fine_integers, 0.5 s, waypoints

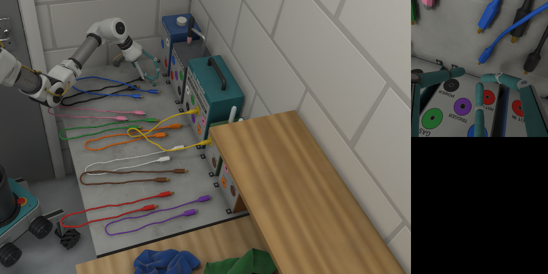R 696 -279 79, 35 -44 -83, 78 63 0, 23, tips 0 -35 200, 8 5 200, -8 5 199. Base. Camera -438 -1157 1372, 59 30 -75, 58 -81 13
69586,-27853,7865,11101,23301,-3419,2282,0,-3538,19956,785,464,19983,-766,459,19913,0,0,0

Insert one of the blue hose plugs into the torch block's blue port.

70010,-26827,1305,11188,23299,-3389,2279,0,-3559,19901,707,480,19900,-778,457,19909,10,5,1
